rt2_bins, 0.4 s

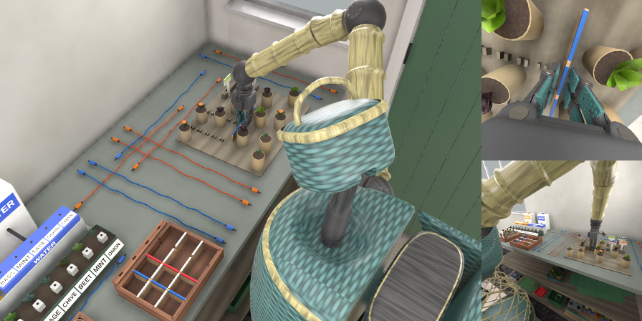R 683 -534 847, 0 0 -100, -99 -16 0, 19. Base. Camera -104 493 2060, 41 -53 -75, -78 -62 1

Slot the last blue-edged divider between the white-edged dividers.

0 128 127 128 128 128 128 253 128 128 128
